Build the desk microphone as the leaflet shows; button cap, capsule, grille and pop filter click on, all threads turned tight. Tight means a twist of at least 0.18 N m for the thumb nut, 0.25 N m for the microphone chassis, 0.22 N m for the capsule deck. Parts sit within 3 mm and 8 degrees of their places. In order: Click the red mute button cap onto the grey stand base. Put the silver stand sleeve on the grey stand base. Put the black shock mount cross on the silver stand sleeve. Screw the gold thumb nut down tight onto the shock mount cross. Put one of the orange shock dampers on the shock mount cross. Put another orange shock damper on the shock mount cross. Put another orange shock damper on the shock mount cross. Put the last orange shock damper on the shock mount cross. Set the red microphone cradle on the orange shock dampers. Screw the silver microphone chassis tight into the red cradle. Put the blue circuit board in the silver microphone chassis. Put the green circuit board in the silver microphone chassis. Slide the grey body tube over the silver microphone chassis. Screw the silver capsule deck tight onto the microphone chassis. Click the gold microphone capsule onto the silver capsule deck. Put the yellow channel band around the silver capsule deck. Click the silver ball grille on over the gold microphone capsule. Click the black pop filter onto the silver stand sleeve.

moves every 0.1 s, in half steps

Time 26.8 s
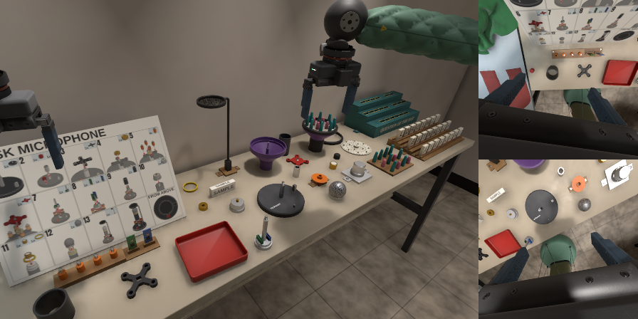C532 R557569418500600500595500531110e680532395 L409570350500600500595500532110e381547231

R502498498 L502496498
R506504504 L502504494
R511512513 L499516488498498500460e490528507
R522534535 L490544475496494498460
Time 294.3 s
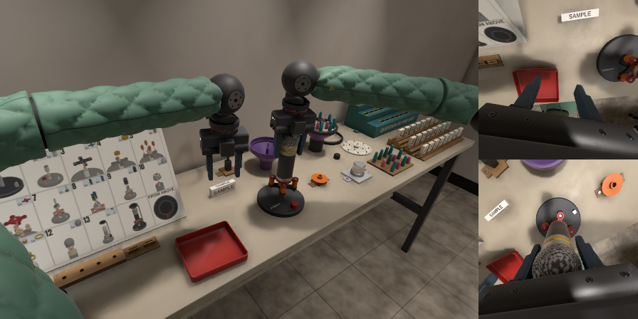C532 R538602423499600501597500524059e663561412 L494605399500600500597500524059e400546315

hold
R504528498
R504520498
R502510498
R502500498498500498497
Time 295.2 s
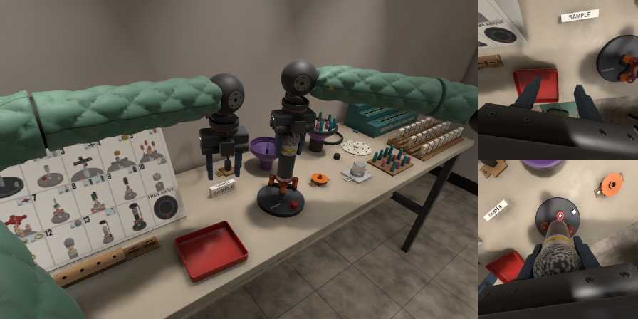C532 R538602423500600500597500524053e663561412 L494605399500600500597500524059e400546314

R502498498
hold
hold
R502496498
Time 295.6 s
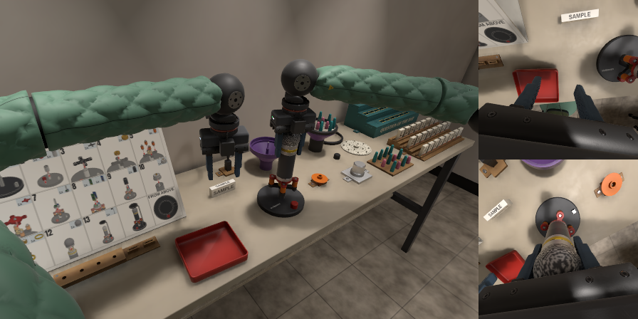C532 R538602423500600500597500524053e663561412 L494605399500600500597500524059e400546314

R502494498
R502492498
R502490498
hold
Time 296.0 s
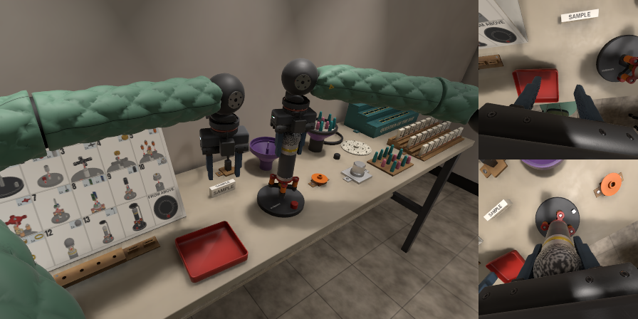C532 R538602423500600500597500524053e663561412 L494605399500600500597500524059e400546314

hold
hold
R500498498
R500500498
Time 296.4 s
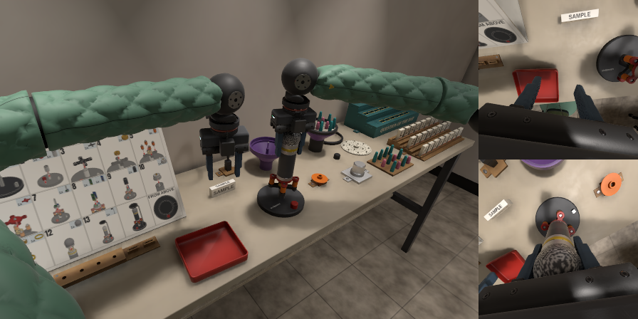C532 R538602423500600500597500524053e663561412 L494605399500600500597500524059e400546314

R502500498
R502498498
hold
hold
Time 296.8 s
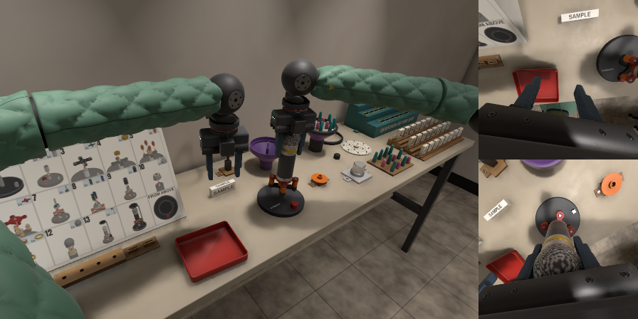C532 R538602423500600500597500524053e663561412 L494605399500600500597500524059e400546314

R502498498500500500510
hold
hold
hold
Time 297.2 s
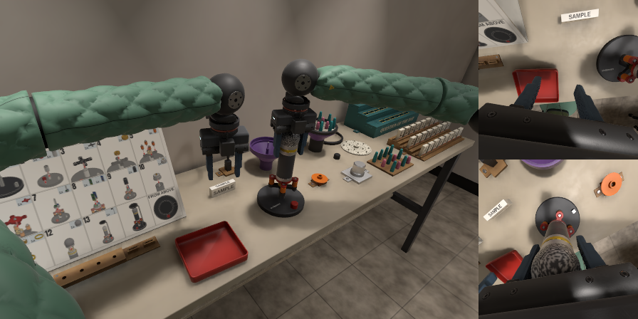C532 R538602423500600500597500524063e663561412 L494605399500600500597500524059e400546314

R500492498e490498503
R500480498e490490501
R500456498
R502426498
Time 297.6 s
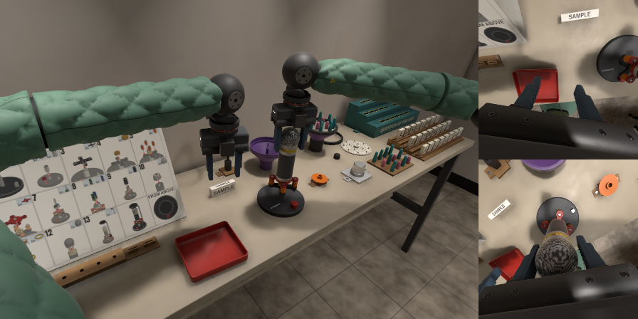C532 R538596424500600500597500524063e663558411 L494605399500600500597500524059e400546314

R502400498
R500390498e480454493
R494392502500516500467e472450494
R487396509500540500500e466448494
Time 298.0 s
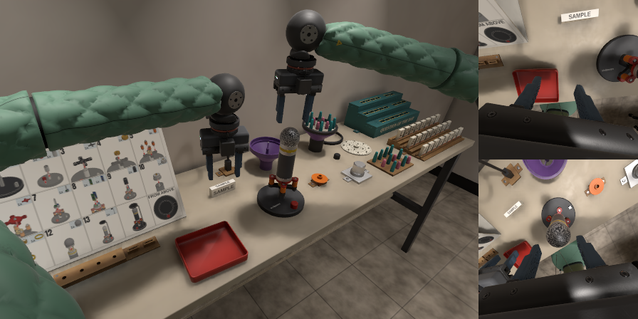C532 R537574424500600500599500516063e660548409 L494605399500600500597500524059e400546314

R477420519500566500500e458450495
R468450528500594500500e452458497
R464478532500608500500e452468499
R462492532500614500500e450470499
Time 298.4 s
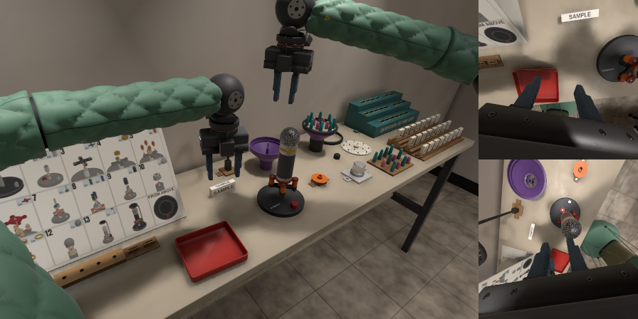C532 R530565430500600499586499450030e653537407 L494605399500600500597500524059e400546314

R462496534502616500500e450472499
R462496532502614500500e450476499
R462496532502614500500e448478499
R464498532500614500500e448478497
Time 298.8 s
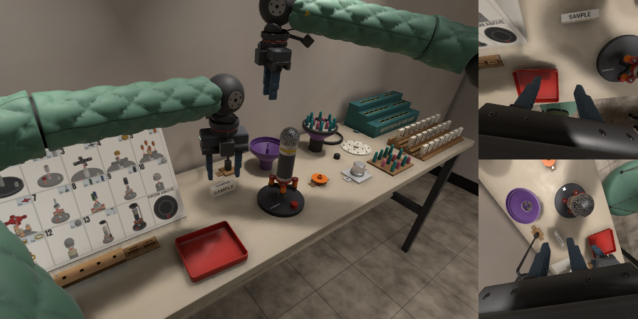C532 R522565438501600499520499402030e644530406 L494605399500600500597500524059e400546314

R464498534500616500500e446480497
R464496532502614502500e446478495
R462498532502614500500e440480496
R464496532502612500500e438482494
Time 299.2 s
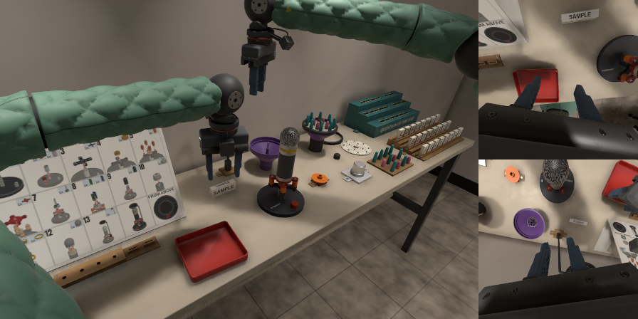C532 R513565445501600499440500420030e634523404 L494605399500600500597500524059e400546314

R464498534502614500500e436484494
R464496532502612502500e436486494
R462496532502614502500e431486492
R464498534500616500500e427490492
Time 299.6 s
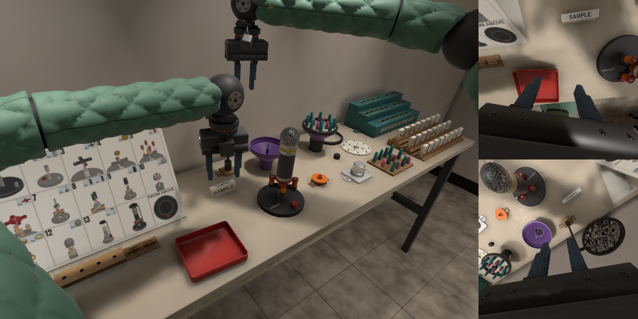C532 R505565453500600500400500491030e622518401 L494605399500600500597500524059e400546314

R464498534500616500500e423494493
R464496532502614500500e423496491
R466498530502608500500e423502493
R470500528502594500500e430508494
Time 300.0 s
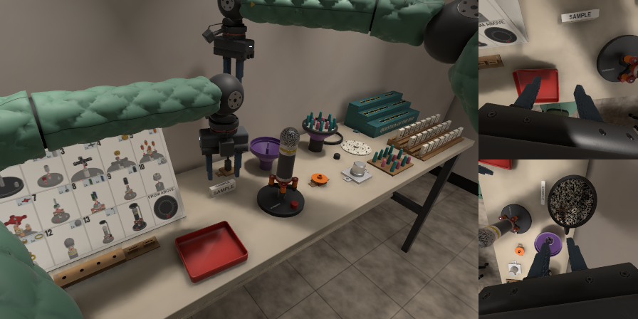C532 R497565460500600500425501566030e609514397 L493605399500600500597500524059e400545314

R479512519500570502500e444514499
R491524511500540502500e464522508
R500524504
R504512500502504500500
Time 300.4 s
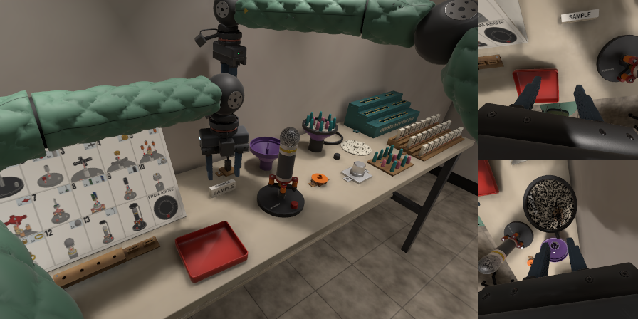C532 R494570462500600500444500583030e605515397 L494605399500600500597500524059e401545314

R504502498
R502496496500500500500
hold
R504502500
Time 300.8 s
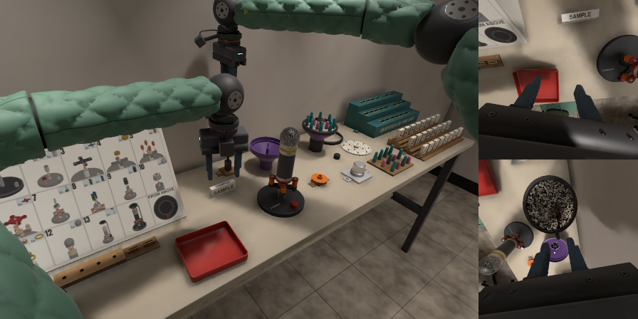C532 R494570462500600500444500583030e604515397 L493605399500600500597500524059e400545314

R506508500
R506524500
R504542498
R502558498
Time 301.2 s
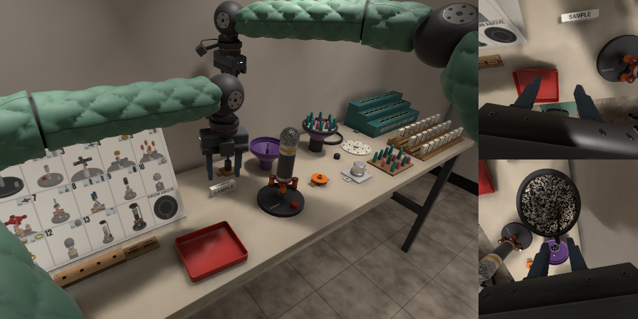C532 R494577462500600500444500583030e605517398 L494605399500600500597500524059e400545314

R502564498
R502568498
R504566498
R504554498
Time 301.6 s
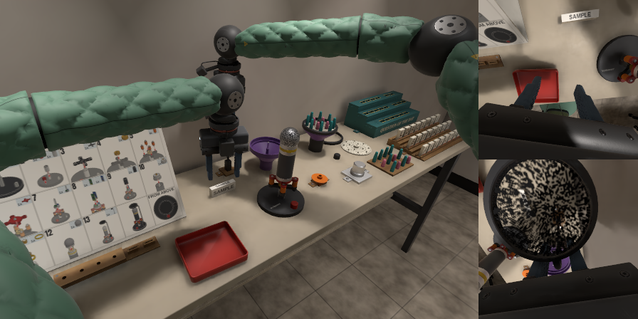C532 R494592462500600500444500583030e606522402 L493605399500600500597500524059e400545314

R504536498
R502518498
hold
hold
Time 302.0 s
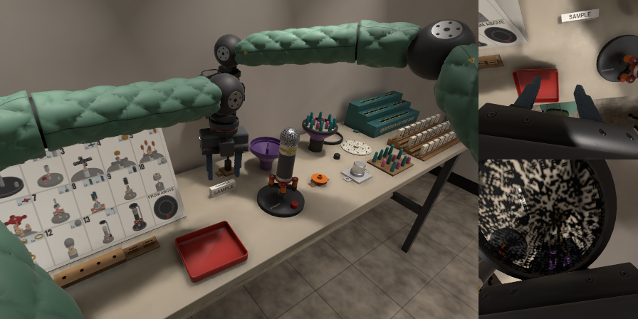C532 R494596462500600500444500583030e607524403 L494605399500600500597500524059e400545314

R504496500500500500470
hold
hold
hold
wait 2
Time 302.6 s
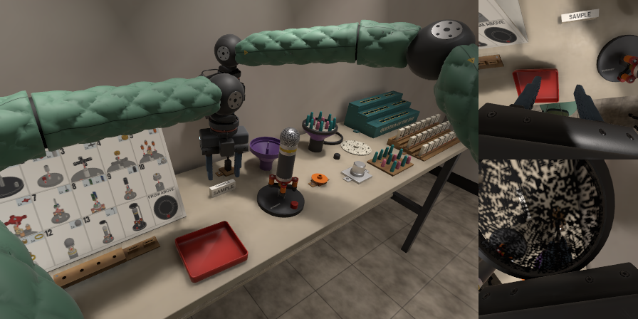C532 R494596462500600500444500583007e607524403 L493605399500600500597500524059e400545314

hold
hold
hold
R502494498
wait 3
R504486498
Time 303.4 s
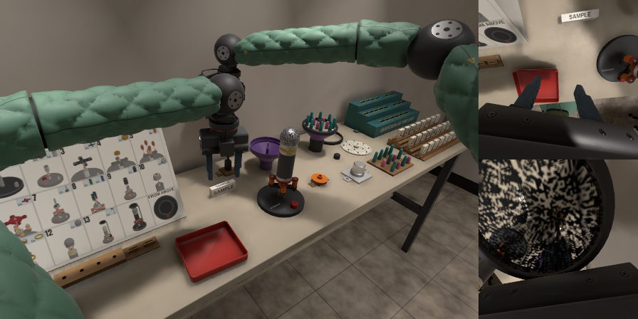C532 R494596462500600500444500583007e607524403 L494605399500600500597500524059e400545314

R504470498
R504436496
R510410493e485480487
R535394480500498500500e513464481
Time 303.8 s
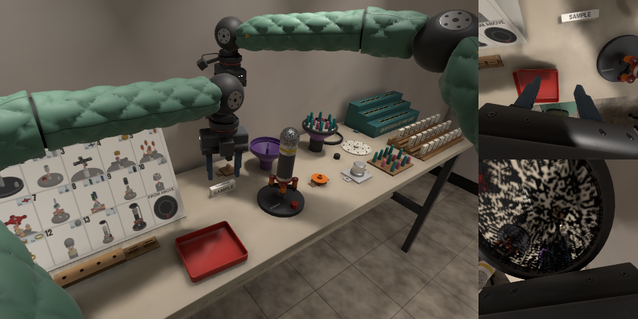C532 R496581461500600500444500583007e607519400 L493605399500600500597500524059e400545314

R564394466
R595422450500498500500
R616448437498496500500
R624478432
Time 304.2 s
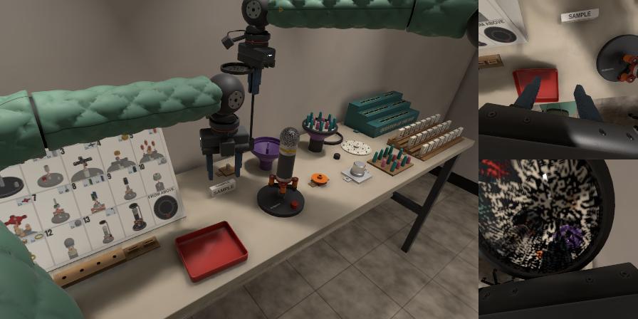C532 R516567451500600500442500582007e627508395 L494605399500600500597500524059e401545314

R628492430498496500500
R628500428498496500500e627496474
R624500430498496500500
R605510442
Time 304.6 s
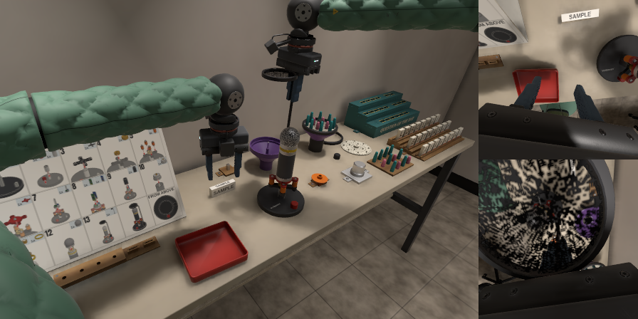C532 R542567437499600500440499580007e656505388 L494605399500600500597500524059e400546314

R580526457498498500500
R545558475
R517578489
R502570496e491526523
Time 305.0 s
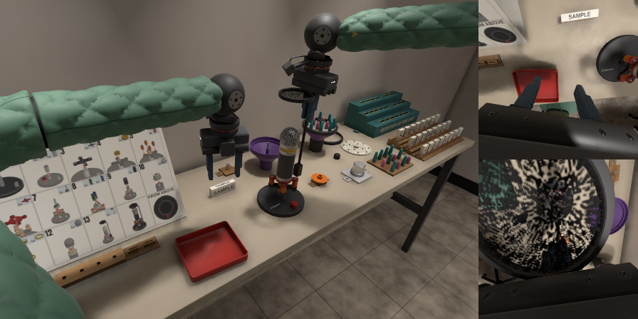C532 R550580432499600499440500580007e668510387 L494605399500600500597500524059e400546314

R500546496e489516517 L500498498
R500520496
R502504496
hold
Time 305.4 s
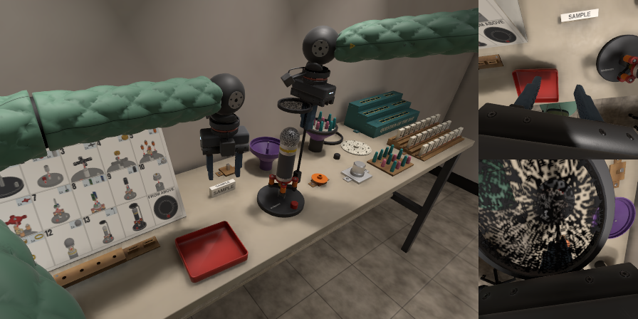C532 R550585432499600499440500580007e668512388 L494605399500600500597500524059e400546314

hold
hold
hold
R498496498
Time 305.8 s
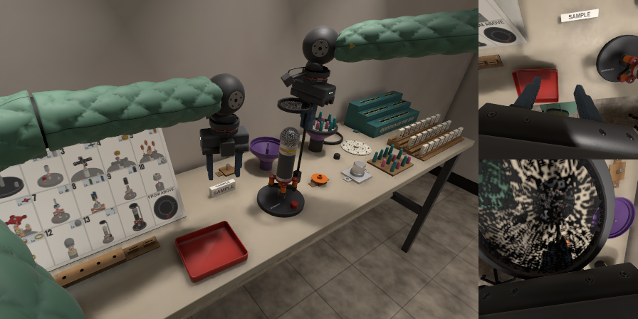C532 R550585432499600499440500580007e668512388 L494605399500600500597500524059e400546314

hold
R498498498
R500498498
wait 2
R502498498
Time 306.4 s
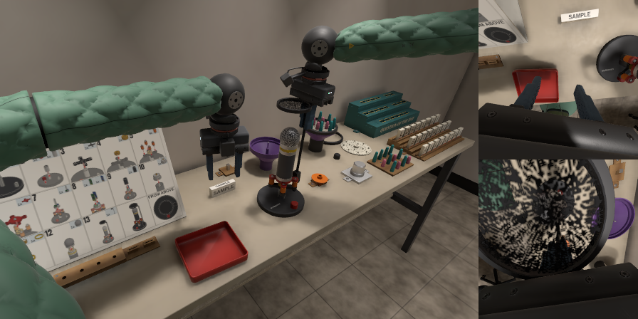C532 R550585432499600499440500580007e668512388 L494605399500600500597500524059e400546314

R502502498
R502506498
R502512498
R500514498
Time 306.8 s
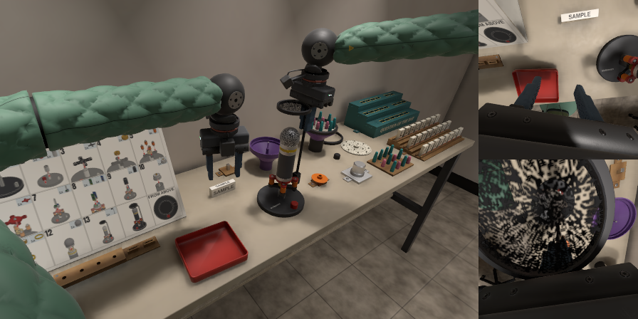C532 R550587432499600499440500580007e668512389 L494605399500600500597500524059e400546314

R500514498
R502508498
R502504498
hold
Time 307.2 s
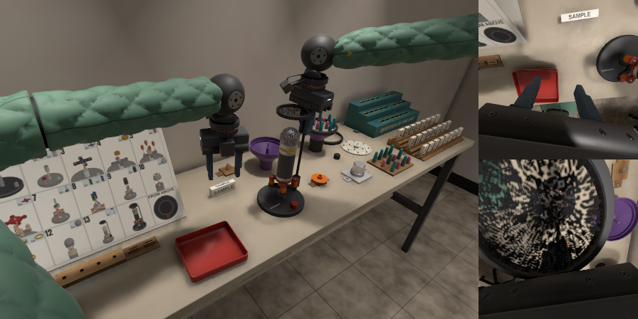C532 R550589432499600499440500580007e668513389 L494605399500600500597500524059e400546314

hold
hold
R500498498
R500500498
R502506498
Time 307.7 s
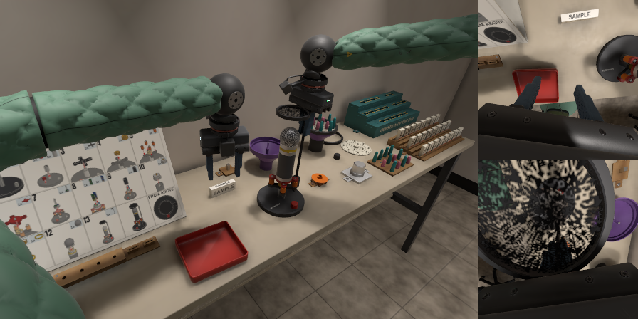C532 R550590432499600499440500580007e668513390 L494605399500600500597500524059e400546314

R502512498
R502514498
R500512498
hold
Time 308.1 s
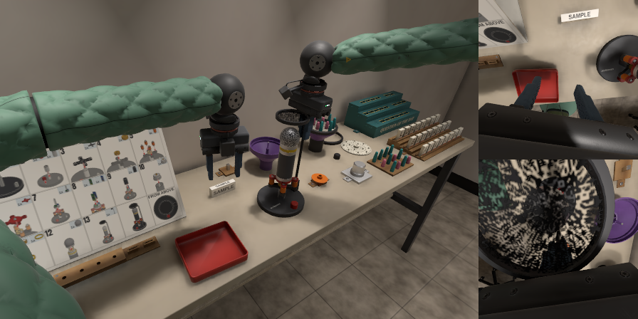C532 R550593432499600499440500580007e668515390 L494605399500600500597500524059e400546314

R502500498
R502498496
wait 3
R500500498
R500504498
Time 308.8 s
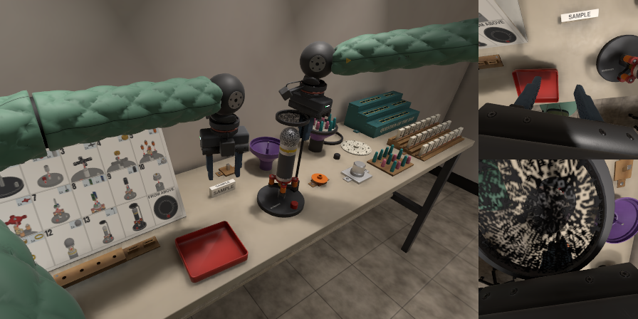C532 R550593432499600499440500580007e668515390 L494605399500600500597500524059e400546314

R502510498
R502518498
R502524500
R500530500
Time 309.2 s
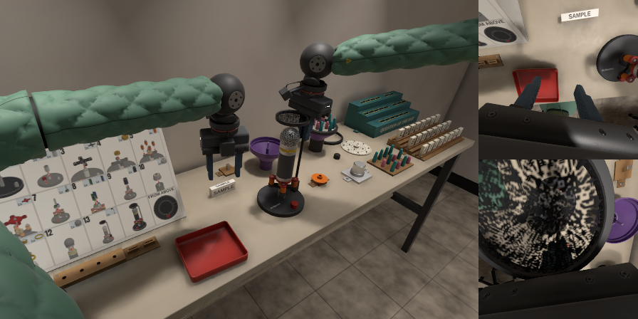C532 R550594432499600500440500580007e668515391 L494605399500600500597500524059e400546314

R502532500
hold
hold
hold
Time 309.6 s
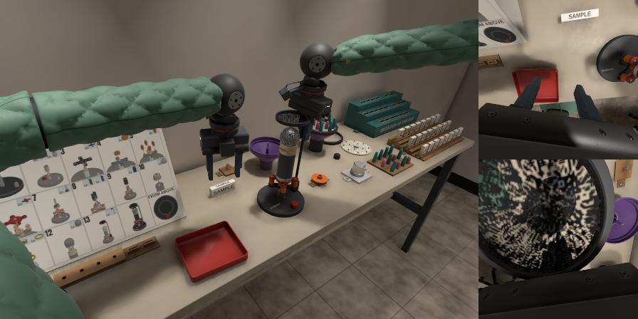C532 R550594432499600499440500580007e668515391 L494605399500600500597500524059e400546315

R502522498500500500509
R502514498
R502504498500500500509
R502496496
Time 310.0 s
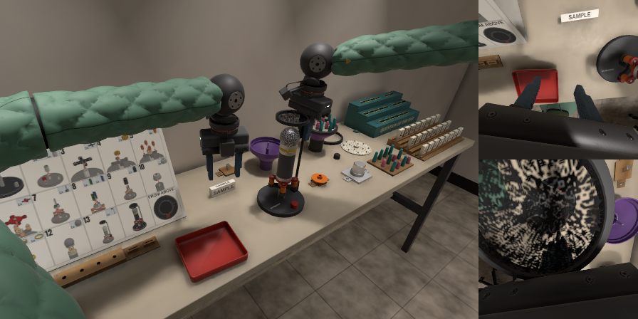C532 R550594433499600499440500580008e668516391 L494606399500600500597500524059e401546315

R500492496
R500490496
R500480496
R500472496500500500509e486492501
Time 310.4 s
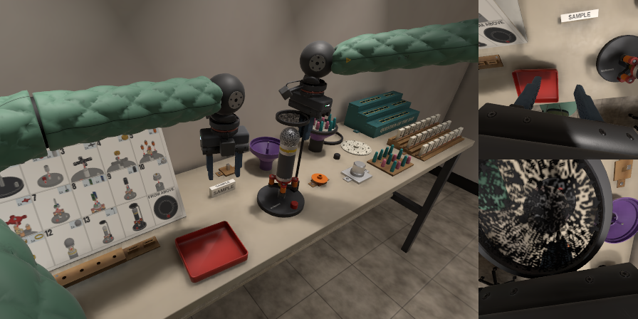C532 R550592432499600499440500580008e668515391 L494605399500600500597500524059e400546314

R500472496
R502480498
hold
hold
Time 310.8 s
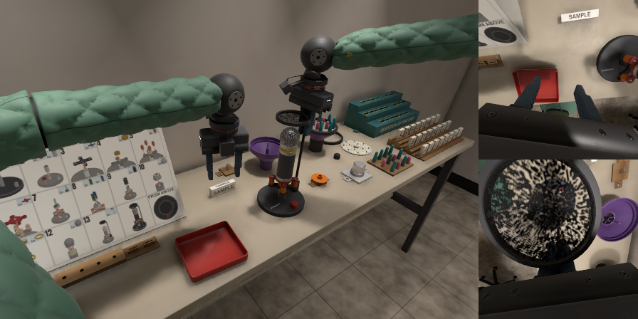C532 R550590432499600499440500580008e668513389 L494605399500600500597500524059e400546314

hold
R502494498502500500522
hold
hold
hold
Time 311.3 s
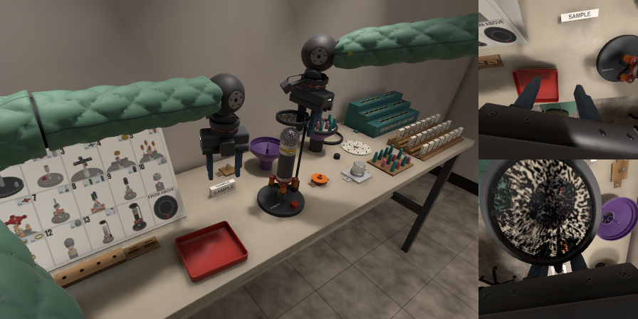C532 R550589432499600500440500580030e668513389 L494605399500600500597500524059e400546314

hold
R500490498
R500472498
R500440498
R502416498
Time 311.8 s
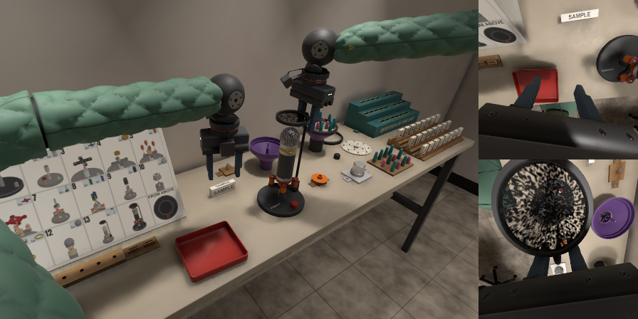C532 R550586433499600500440500580030e668511388 L494605399500600500597500524059e400546314

R502418496
R506434502500500500540
R527454516500500498540e502496496
R552466535500500498540e518506497
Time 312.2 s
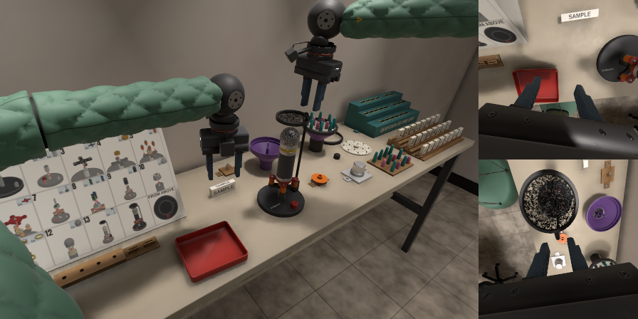C532 R552569434499600500440500580042e670508385 L494605399500600500597500524059e400546314

R579470549500500500538e536518498
R594466558500500500500e544524497
R577472545e528518498
R544482523
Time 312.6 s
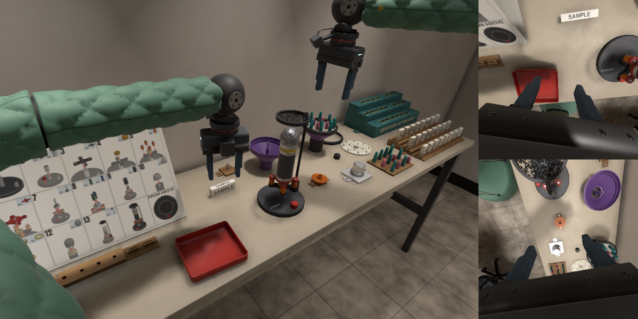C532 R568563445499600499440500580080e679511382 L494605399500600500597500524059e400546314

R514490507
R502494500
hold
hold
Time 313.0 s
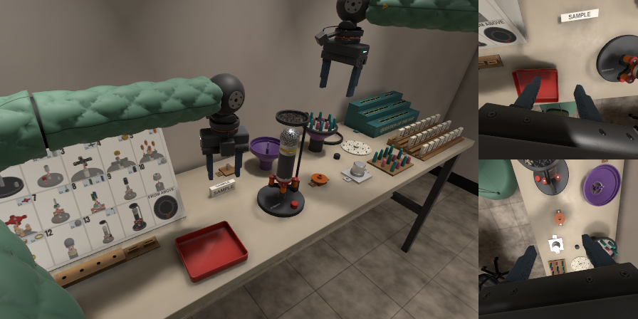C532 R571563446500600500440500580080e680511382 L494605399500600500597500524059e400546314

hold
hold
hold
hold
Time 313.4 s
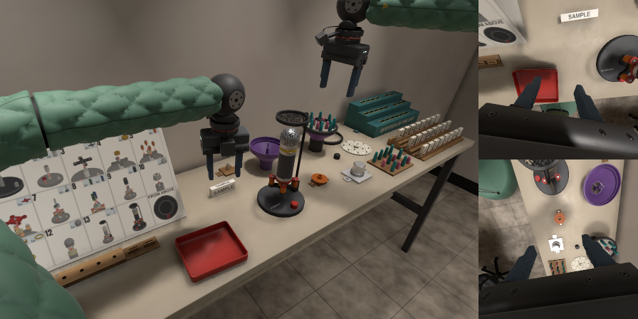C532 R571563446500600500440500580080e680511382 L494605399500600500597500524059e400546314

hold
hold
hold
hold
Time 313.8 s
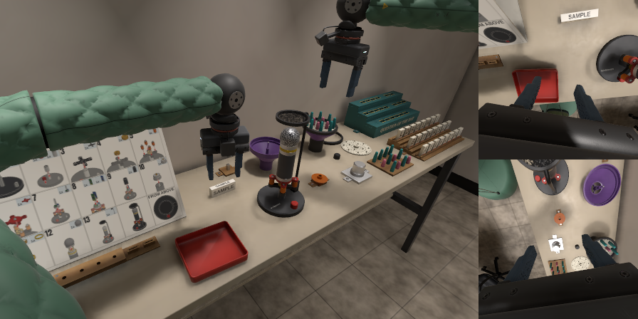C532 R571563446500600500440500580080e680511382 L494605399500600500597500524059e400546314

done
